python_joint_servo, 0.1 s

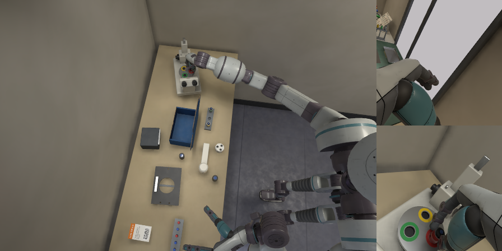R joints 54 51 -7 64 18 -77 52, 730 -825 101, 1 0 -100, 39 -92 1, 0, tips 7 44 153, 37 69 155, 9 56 87. L joints 83 35 -29 133 20 -115 120, 689 180 578, 78 -42 -47, -47 -88 1, 119, tips 21 14 152, 30 -130 154, 6 -130 154. Torso joints 493. Base. Camera 709 177 1518, 2 -38 -92, -100 -2 -2
right.servo_j([0.943, 0.892, -0.121, 1.123, 0.310, -1.342, 0.912])
right.gripper.move(0.000)
right.move_thumb(0.007, 0.044, 0.153)
right.move_index(0.037, 0.069, 0.155)
right.move_middle(0.009, 0.056, 0.087)
left.servo_j([1.444, 0.610, -0.505, 2.323, 0.342, -2.002, 2.097])
left.gripper.move(0.119)
left.move_thumb(0.021, 0.014, 0.152)
left.move_index(0.030, -0.130, 0.154)
left.move_middle(0.006, -0.130, 0.154)
torso.move(0.493)
base.move(0.000, 0.000, 0.000)

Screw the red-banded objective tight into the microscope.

right.servo_j([0.945, 0.892, -0.122, 1.122, 0.309, -1.342, 0.911])
right.gripper.move(0.001)
right.move_thumb(0.018, 0.050, 0.152)
right.move_index(0.032, 0.063, 0.152)
right.move_middle(0.009, 0.056, 0.086)
